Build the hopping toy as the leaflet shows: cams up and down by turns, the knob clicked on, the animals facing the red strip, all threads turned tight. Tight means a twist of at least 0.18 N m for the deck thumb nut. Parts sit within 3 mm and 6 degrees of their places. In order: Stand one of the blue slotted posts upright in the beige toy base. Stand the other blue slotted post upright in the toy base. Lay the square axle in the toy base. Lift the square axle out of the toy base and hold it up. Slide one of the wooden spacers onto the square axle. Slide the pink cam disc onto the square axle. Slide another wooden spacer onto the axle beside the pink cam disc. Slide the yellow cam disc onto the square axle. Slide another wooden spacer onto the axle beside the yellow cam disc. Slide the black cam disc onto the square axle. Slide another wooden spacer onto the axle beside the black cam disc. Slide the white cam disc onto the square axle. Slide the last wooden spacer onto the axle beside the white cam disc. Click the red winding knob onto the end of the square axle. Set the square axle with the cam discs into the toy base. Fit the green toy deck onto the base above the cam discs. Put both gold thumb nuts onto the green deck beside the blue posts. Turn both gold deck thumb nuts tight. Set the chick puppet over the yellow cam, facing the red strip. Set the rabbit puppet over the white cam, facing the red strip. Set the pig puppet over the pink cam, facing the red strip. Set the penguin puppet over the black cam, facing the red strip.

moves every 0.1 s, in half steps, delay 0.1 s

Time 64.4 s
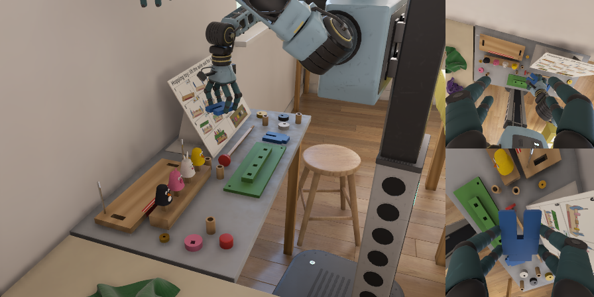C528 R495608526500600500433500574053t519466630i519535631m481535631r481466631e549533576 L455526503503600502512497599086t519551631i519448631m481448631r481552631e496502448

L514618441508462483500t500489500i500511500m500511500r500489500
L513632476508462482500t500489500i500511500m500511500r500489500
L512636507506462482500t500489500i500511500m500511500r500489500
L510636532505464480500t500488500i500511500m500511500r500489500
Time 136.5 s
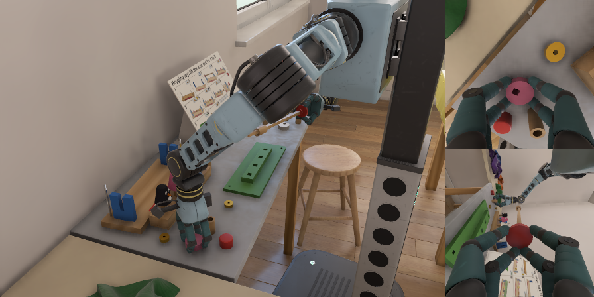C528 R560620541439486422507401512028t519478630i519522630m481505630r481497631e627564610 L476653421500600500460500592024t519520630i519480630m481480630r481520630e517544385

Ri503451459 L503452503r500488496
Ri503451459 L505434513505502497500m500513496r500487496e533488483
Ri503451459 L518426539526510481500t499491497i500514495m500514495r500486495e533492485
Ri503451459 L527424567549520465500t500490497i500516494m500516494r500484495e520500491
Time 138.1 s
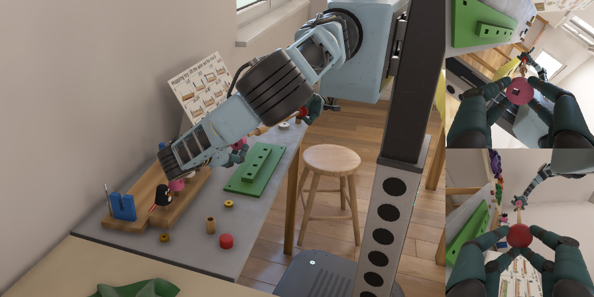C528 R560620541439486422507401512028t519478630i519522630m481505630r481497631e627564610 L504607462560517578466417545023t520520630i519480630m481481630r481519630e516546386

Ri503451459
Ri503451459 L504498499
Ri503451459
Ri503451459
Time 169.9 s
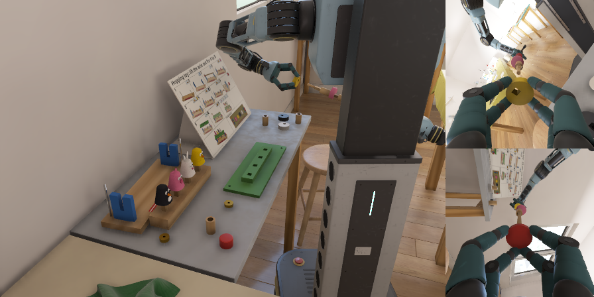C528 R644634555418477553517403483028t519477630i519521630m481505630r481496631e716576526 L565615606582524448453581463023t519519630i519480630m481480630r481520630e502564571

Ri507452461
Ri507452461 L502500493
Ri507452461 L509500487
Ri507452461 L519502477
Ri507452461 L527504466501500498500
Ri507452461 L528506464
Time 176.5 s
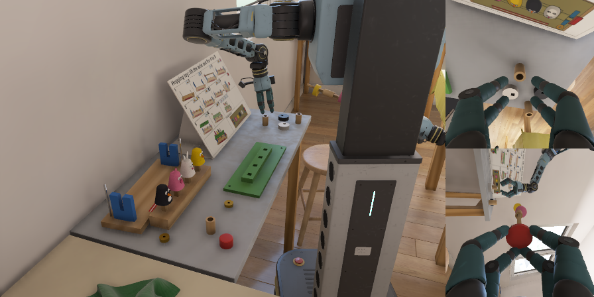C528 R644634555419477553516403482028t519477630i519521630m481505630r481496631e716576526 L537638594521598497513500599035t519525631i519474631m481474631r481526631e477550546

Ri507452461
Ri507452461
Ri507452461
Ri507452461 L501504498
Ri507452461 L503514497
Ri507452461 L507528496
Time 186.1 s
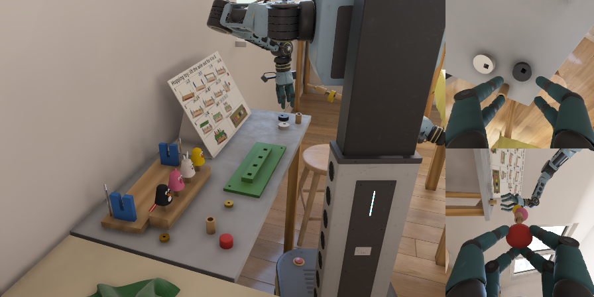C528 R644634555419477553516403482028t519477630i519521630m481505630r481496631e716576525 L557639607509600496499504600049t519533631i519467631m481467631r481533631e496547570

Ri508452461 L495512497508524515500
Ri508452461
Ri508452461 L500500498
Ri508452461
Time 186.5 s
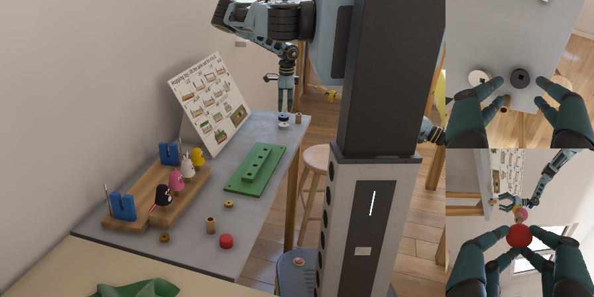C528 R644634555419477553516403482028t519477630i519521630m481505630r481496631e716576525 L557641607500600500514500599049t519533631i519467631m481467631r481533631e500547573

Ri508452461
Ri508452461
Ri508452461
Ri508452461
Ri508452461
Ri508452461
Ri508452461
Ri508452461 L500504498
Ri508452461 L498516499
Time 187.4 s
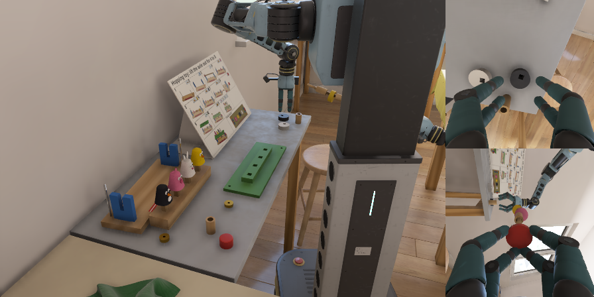C528 R644634555419477553516403482028t519477630i519521630m481505630r481496631e716576525 L557641607500600500513500599049t519533631i519467631m481467631r481533631e500547573

Ri508452461 L498530499
Ri508452461 L498544499
Ri508452461 L498550499
Ri508452461 L500546500
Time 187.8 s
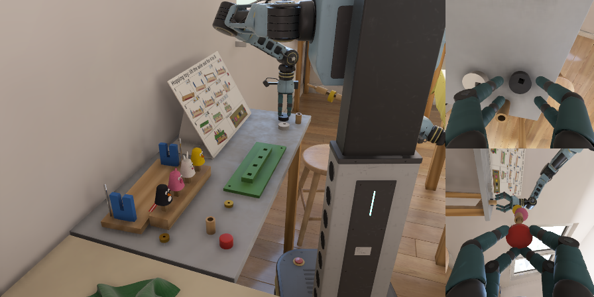C528 R644634555419477553516403483028t519477630i519521630m481505630r481496631e716576525 L557647607500600500513500599049t519533631i519467631m481467631r481533631e501550574

Ri508452461 L500534498t500490500i500510500m500509500r500491500
Ri508452461 L500520498t500488500i500512500m500512500r500488500
Ri508452461 Lt500489500i500512500m500512500r500488500
Ri508452461 Lt500497499i500505499m500505499r500495499
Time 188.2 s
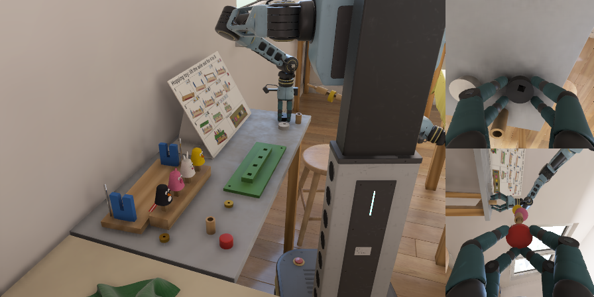C528 R644634555419477553516403482028t519477630i519521630m481505630r481496631e716576525 L557653607500600500513500599031t519523631i519475631m481475631r481525631e503554575

Ri508452461 Lt500493498i500512497m500511497r500489497
Ri508452461 Lt500488496i500518494m500518494r500483494
Ri508452461 L500494498t500487496i500519493m500519493r500481493
Ri508452461 L500482498t499489496e498488500
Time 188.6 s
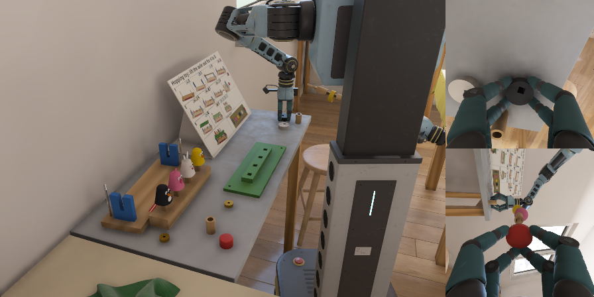C528 R644634555419477553516403482028t519477630i519521630m481505630r481496631e716576525 L557653607500600500513500599022t520519630i519481631m481480630r481521631e503554575

Ri508452461 L500462498500500498500e491476498
Ri508452461 L500438498496500493500i500516494
Ri508452461 L501422498487502481500
Ri508452461 L507416496473506457500
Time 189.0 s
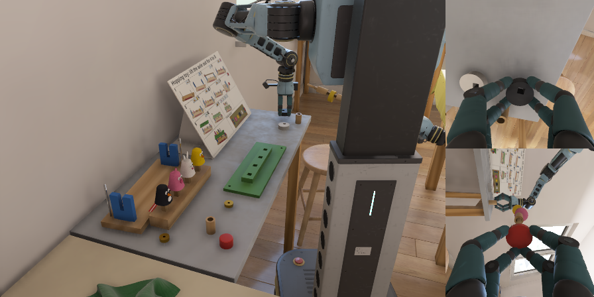C528 R644634555419476553517403482028t519477630i519521630m481505630r481496631e716576525 L557646607502600499513501599020t519518630i519481630m481480630r481521630e501550574

Ri508452461 L509416496459510436500
Ri508452461 L512418497453512421500
Ri508452461 L514418499453512413500
Ri508452461 L516418498454512408500
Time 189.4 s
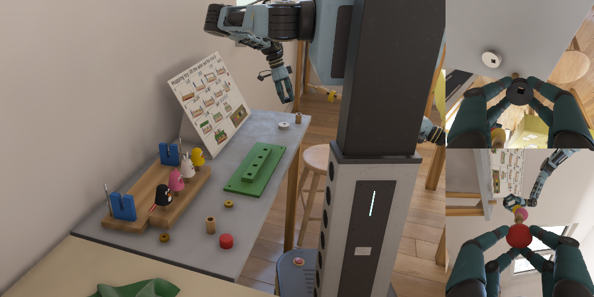C528 R644634555419477553516403482028t519477630i519521630m481505630r481496631e716576525 L559631606537590475522517596020t519518630i519481630m481480630r481521630e493550568

Ri508452461 L518420498456510408500
Ri508452461 L519422495457508410500
Ri508452461 L517430496461506417500
Ri508452461 L513444495469504434500
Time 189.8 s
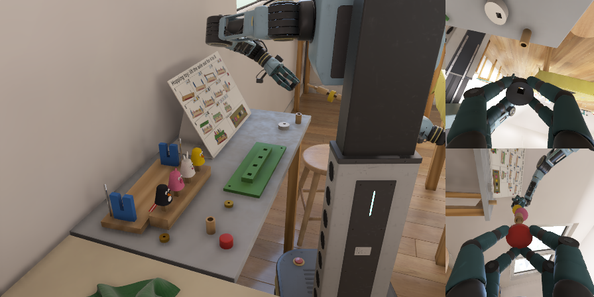C528 R644634555419477553516403483028t519477630i519521630m481505630r481496631e716576525 L563616605573550453540525588020t519518630i519481630m481480630r481521630e493558566

Ri508452461 L509462496478502452500
Ri508452461
Ri508452461 L501492498
Ri508452461
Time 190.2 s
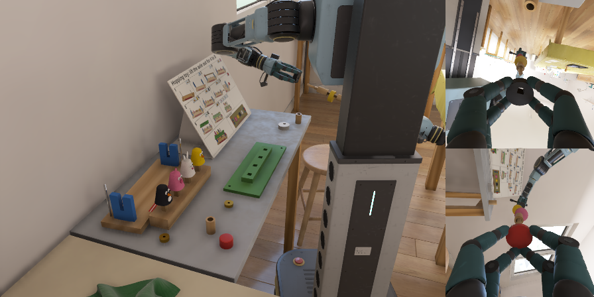C528 R644634555419477553516403483028t519477630i519521630m481505630r481496631e716576525 L565610604582523448547524585020t519518630i519481630m481480630r481521630e497565567

Ri508452461
Ri508452461
Ri508452461
Ri508452461
Ri508452461
Ri508452461
Ri508452461
Ri508452461
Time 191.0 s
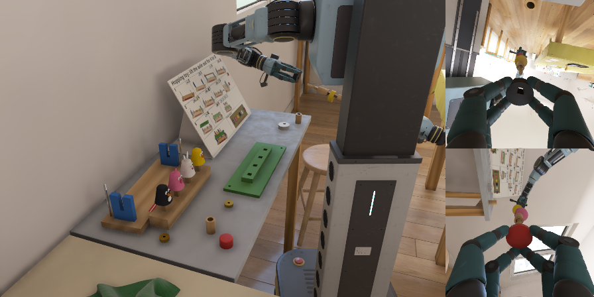C528 R644634555419477553516403482028t519477630i519521630m481505630r481496631e716576525 L565610604582523448547524585020t519518630i519481630m481480630r481521630e497565567

Ri508452461
Ri508452461
Ri508452461 L501500496
Ri508452461 L506504492501500498500
Ri508452461 L515508486503500495500
Ri508452461 L526516479504502493500
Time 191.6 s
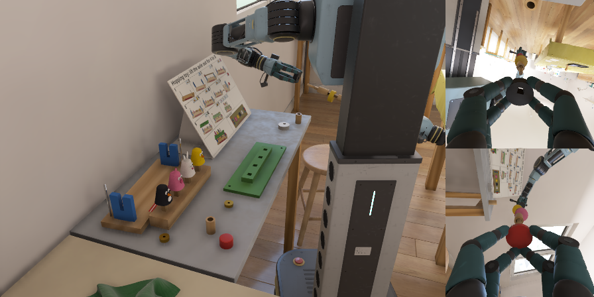C528 R644634555419477553516403482028t519477630i519521630m481505630r481496631e716576525 L566610604582522448548524585020t519518630i519481630m481480630r481521630e497565567

Ri508452461 L532520473504502493500t499492497i501515494
Ri508452461 L532518473505502495500
Ri508452461 L527512477
Ri508452461 L522508480
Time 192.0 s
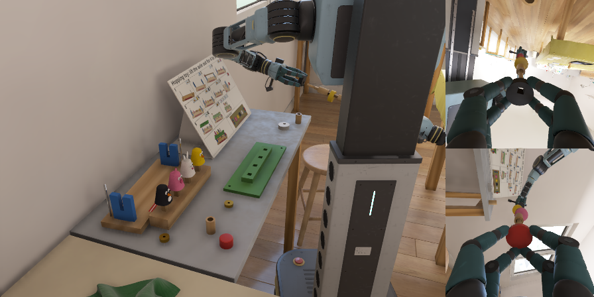C528 R644634555419477553516403482028t519477630i519521630m481505630r481496631e716576525 L571613600582520447549520585020t519518630i519481630m481480630r481521630e498568566

Ri508452461 L524508482
Ri508452461 L531508478
Ri508452461 L539510474e505502503
Ri508452461 L542510471
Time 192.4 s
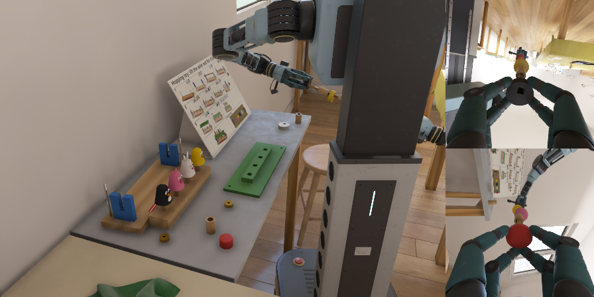C528 R644634555419477553516403482028t519477630i519521630m481505630r481496631e716576525 L575615597582521447549519585021t519518630i519481630m481480630r481521630e498569566

Ri508452461 L538510472
Ri508452461 L530508478
Ri508452461 L519504485
Ri508452461 L510502491
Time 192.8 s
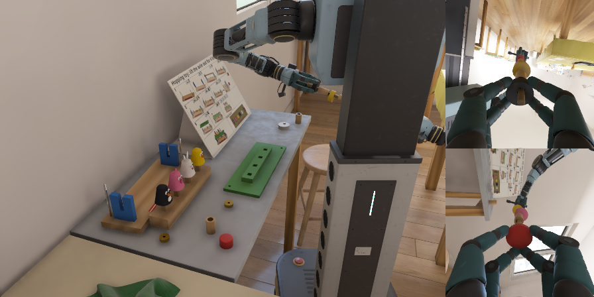C528 R644634555419477553517403482028t519477630i519521630m481505630r481496631e716576525 L582616593582521447549519585021t519519630i519481630m481480630r481521630e498569566

Ri508452461
Ri508452461
Ri508452461
Ri508452461
Ri508452461 Lt499495498i500509497m500511496r500488496
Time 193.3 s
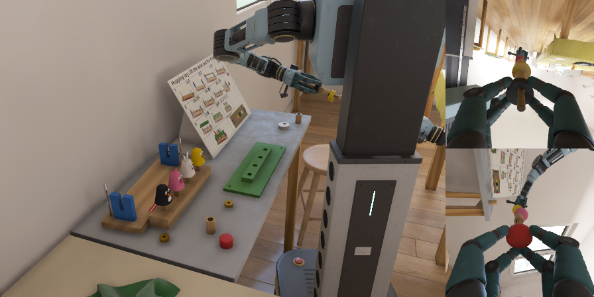C528 R644634555419477553517403482028t519477630i519521630m481505630r481496631e716576525 L584617592582521447549519585021t519519630i519481630m481480630r481521630e499570566

Ri508452461 Lt500499500i500502500m500502500r500498500
Ri508452461 Lt500502500i500498500m500498500r500502500
Ri508452461 Lt500504500i500496500m500496500r500504500
Ri508452461 Lt500508500i500491500m500492500r500508500
Ri508452461 Lt499513501i500487500m500488500r500512500
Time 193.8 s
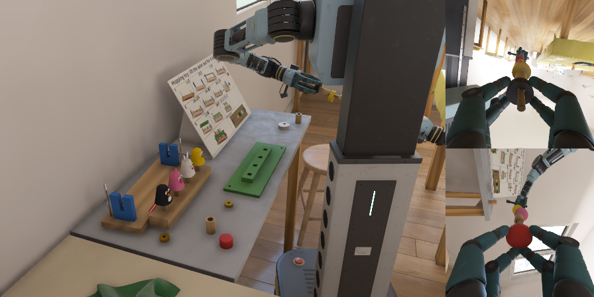C528 R644634555419477553516403482028t519477630i519521630m481505630r481496631e716576525 L584617592583521447549519585028t519522630i519478631m481476631r481524631e499570566

Ri508452461 Lt499510501i500490500m500492500r500508500
Ri508452461
Ri508452461 Lt500501500i500498500r500501500
Ri508452461
Ri508452461
Ri508452461
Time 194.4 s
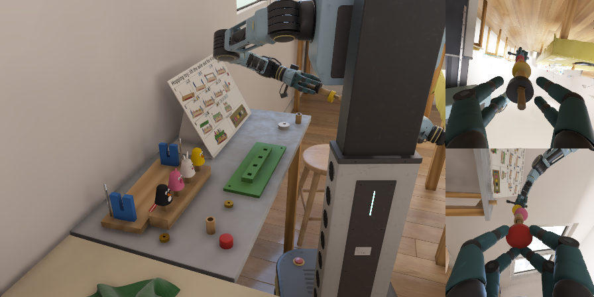C528 R644634555419477553516403483028t519477630i519521630m481505630r481496631e716576525 L584617592583521447549519585050t519533631i519467631m481467631r481533631e499570566

Ri508452461
Ri508452461
Ri508452461
Ri508452461
Ri508452461
Ri508452461
Ri508452461 L496498499
Ri508452461 L489496505
R503500495500502502500i508452461 L476492512
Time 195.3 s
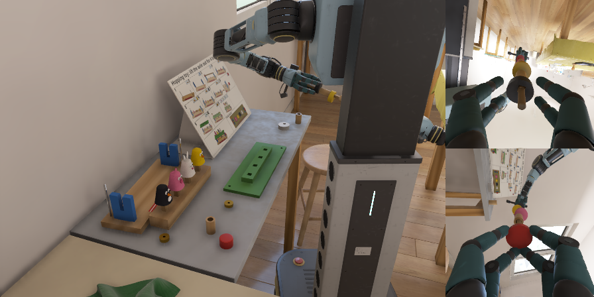C528 R644634555419477553516403483028t519477630i519521630m481505630r481496631e716576525 L584617592582521447549519585050t519533631i519467631m481467631r481533631e499570566

R512504491500510502500i508452461 L455488526
R515502492502518501500i508452461 L439486538503500503500t500495500i500505500m500505500r500495500
R504488509502526500500i508452461 L437492545512500516500
R490472525500530500500i508452461 L445508536525500533500t500495500r500495500
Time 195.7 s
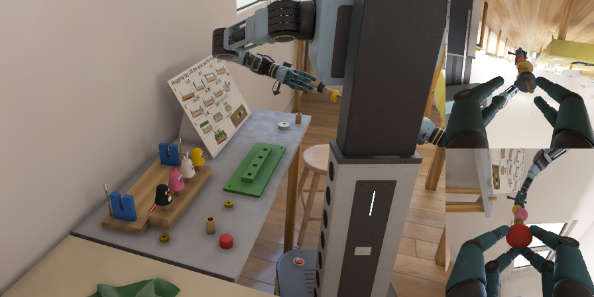C528 R646635555423476559515403481028t519477630i519521630m481505630r481496631e716576524 L576615597582522448549519585045t519530631i519469631m481469631r481531631e498569566

R483464529500528500500i508452461 L464532511538500554500t500499500i500501500m500501500r500499500
R483468523500522502500i508452461 L481550488549498570500t500496499i500507499m500507499r500493499
R490480511500514502500i508452461 L496560474557498578500t500499500i500502500m500502500r500498500
Ri508452461 L505564472559500580500t500494499i500509498m500509498r500491498e487436505
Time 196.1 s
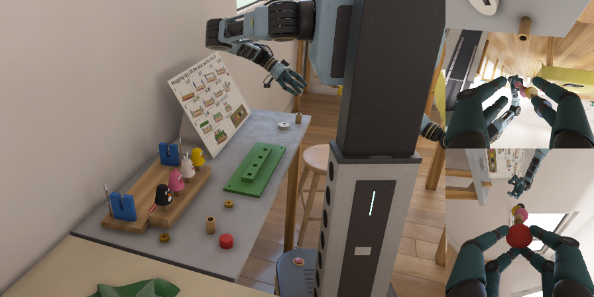C528 R644630560433477570512403479028t519477630i519521630m481505630r481496631e717575523 L569622599568559457543515589036t519526630i519474630m481474630r481526631e493561565

Ri508452461 L515564476557500578500t500500501i500500501m500499501r500501501e515440527
Ri508452461 L518560481553500571500
Ri508452461 L516546488541500558500i500497501r500503501
Ri508452461 L511532493531500540500t500501500
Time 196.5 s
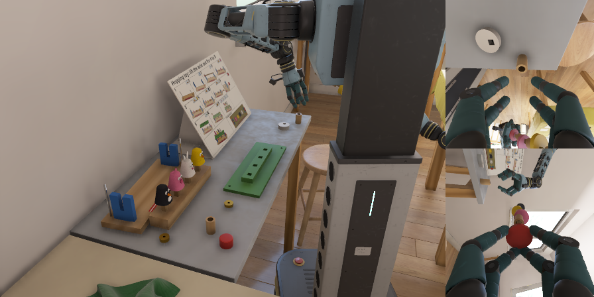C528 R644629560434477571512403479028t519477630i519521630m481505630r481496631e717575522 L571635596532593483539504592034t519525631i519475631m481475631r481525631e493551568

Ri508452461 L505516497
Ri508452461
R498498499502500500500i508452461
Ri508452461 L498500499500500502500
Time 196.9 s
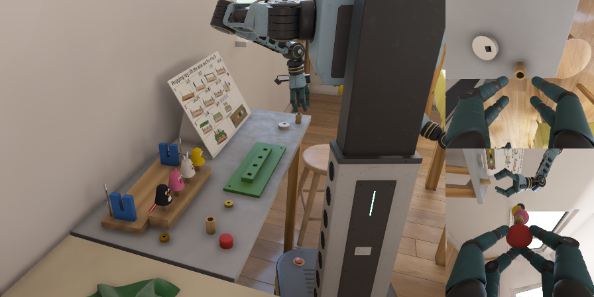C528 R644629560434477571512403479028t519477630i519521630m481505630r481496631e717575522 L572638595520598492538500592035t519526631i519474631m481474631r481526631e499548572

Ri508452461
Ri508452461
Ri508452461
Ri508452461
Ri508452461
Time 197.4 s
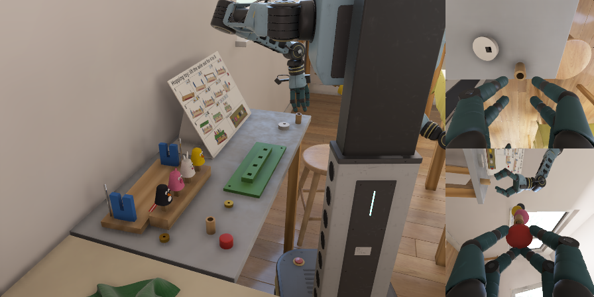C528 R644629560434476571512403479028t519477630i519521630m481505630r481496631e717575522 L572638595519598492538500592035t519526631i519474631m481474631r481526631e499548573

Ri508452461
Ri508452461
Ri508452461 L500502498
Ri508452461 L501514498
Ri508452461 L505528497
Ri508452461 L507542496
Ri508452461 L509546494
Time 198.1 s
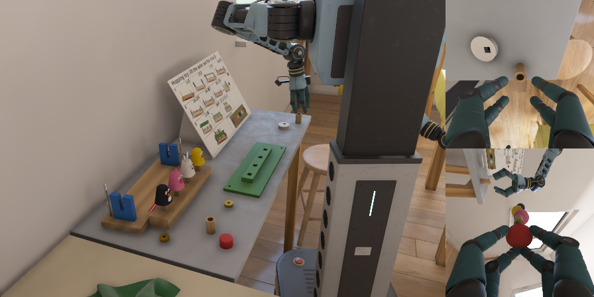C528 R644629560434476571512403479028t519477630i519521630m481505630r481496631e717575522 L572640595519598492538500592035t519526631i519474631m481474631r481526631e500549573

Ri508452461 L507544494
Ri508452461 L505534495
Ri508452461 L501520498
Ri508452461
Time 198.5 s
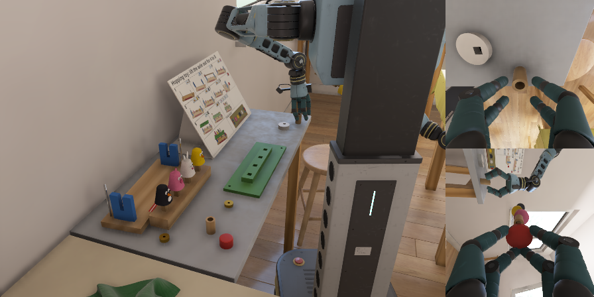C528 R644629560434477571512403479028t519477630i519521630m481505630r481496631e717575522 L574648595519598492538500592035t519526631i519474631m481474631r481526631e503554574

Ri508452461
Ri508452461 Lt500495500i500505500m500506500r500495500
Ri508452461
Ri508452461 Lt500495500i500505500m500506500r500495500
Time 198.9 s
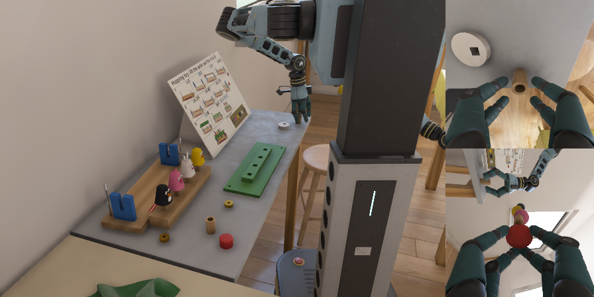C528 R644629560434476571512403479028t519477630i519521630m481505630r481496631e717575522 L574649595519598492538500592034t519525631i519475631m481475631r481525631e503554575

Ri508452461 Lt500495500i500505500m500506500r500495500
Ri508452461 Lt500495500i500505500r500495500
Ri508452461 Lt500498499i500502499m500503499r500497499
Ri508452461 Lt500495498i500507497m500508497r500493497
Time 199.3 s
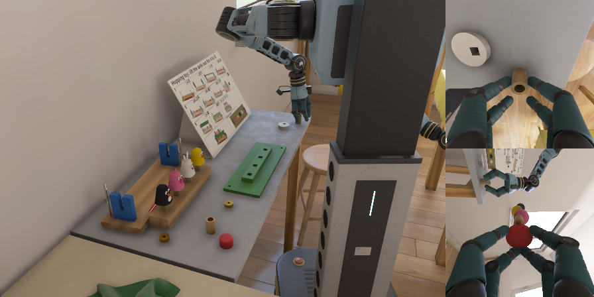C528 R644629560434476571512403479028t519477630i519521630m481505630r481496631e717575522 L574649595519598492538500592021t519518631i519481631m481482631r481519631e503554575

Ri508452461 Li500508497m500508497r500493497
Ri508452461 Li500508498r500494498
Ri508452461
Ri508452461 Lt500495499
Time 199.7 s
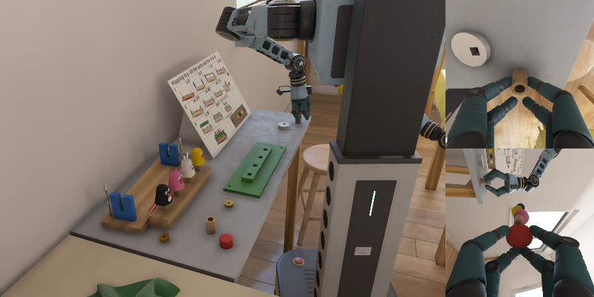C528 R644629560434476571512403479028t519477630i519521630m481505630r481496631e717575522 L574649595519598492538500592019t519517630i519482630m481490629r481512629e503554575

Ri508452461
Ri508452461
Ri508452461
R500492498i508452461 L500494498
R500476498i508452461 L500484498
